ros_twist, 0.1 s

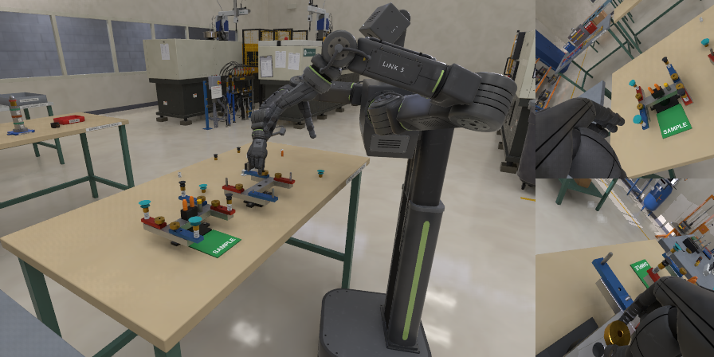R 472 101 116, -1 -1 -100, 0 100 -1, 13, tips 13 21 104, 13 56 106, 6 38 53, -8 36 47, -18 35 43. L 317 472 350, 0 0 -100, -100 0 0, 81, tips 13 10 103, 18 -89 104, 3 -89 105, -11 -90 102, -24 -88 86. Base. Camera 220 1203 521, 19 -91 -36, -98 -20 0

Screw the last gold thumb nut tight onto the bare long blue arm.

right_twist: {linear: {x: 0.018, y: 0.217, z: -0.011}, angular: {x: 0.00, y: 0.00, z: 0.00}}
right_gripper: {position: 0.000}
right_thumb: {thumb_x: 0.000, thumb_y: 0.000, thumb_z: 0.000}
right_index: {index_x: 0.000, index_y: 0.000, index_z: 0.000}
right_middle: {middle_x: 0.000, middle_y: 0.000, middle_z: 0.000}
right_ring: {ring_x: 0.000, ring_y: 0.000, ring_z: 0.000}
right_little: {little_x: 0.000, little_y: 0.000, little_z: 0.000}
left_twist: {linear: {x: 0.000, y: 0.000, z: 0.000}, angular: {x: 0.00, y: 0.00, z: 0.00}}
left_gripper: {position: 0.081}
left_thumb: {thumb_x: 0.000, thumb_y: 0.000, thumb_z: 0.000}
left_index: {index_x: 0.000, index_y: 0.000, index_z: 0.000}
left_middle: {middle_x: 0.000, middle_y: 0.000, middle_z: 0.000}
left_ring: {ring_x: 0.000, ring_y: 0.000, ring_z: 0.000}
left_little: {little_x: 0.000, little_y: 0.000, little_z: 0.000}
cmd_vel: {linear: {x: 0.000, y: 0.000}, angular: {z: 0.00}}
